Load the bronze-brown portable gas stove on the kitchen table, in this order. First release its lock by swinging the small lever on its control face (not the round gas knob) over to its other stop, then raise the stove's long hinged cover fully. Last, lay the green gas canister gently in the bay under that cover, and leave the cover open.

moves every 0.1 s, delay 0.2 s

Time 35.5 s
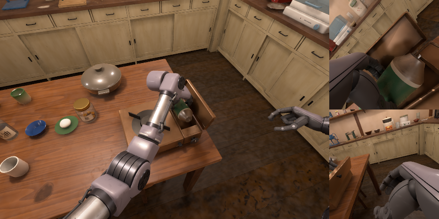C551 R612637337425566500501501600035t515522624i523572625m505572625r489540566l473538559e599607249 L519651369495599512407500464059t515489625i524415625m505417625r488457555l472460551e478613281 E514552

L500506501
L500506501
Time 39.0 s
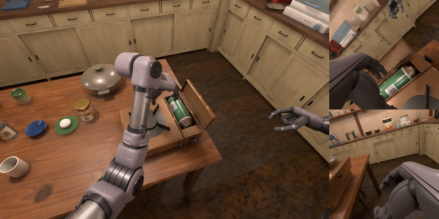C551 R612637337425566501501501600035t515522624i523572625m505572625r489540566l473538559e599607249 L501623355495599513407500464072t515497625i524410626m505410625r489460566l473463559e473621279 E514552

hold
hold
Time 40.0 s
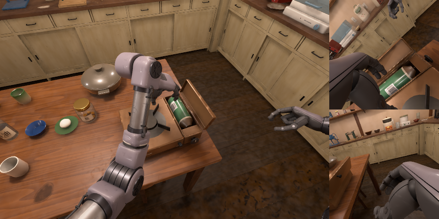C551 R612637337425566501501501600035t515522624i523572625m505572625r489540566l473538559e599607249 L501623355495599513407500464072t515497625i524410626m505410625r489460566l473463559e473621279 E514552

done
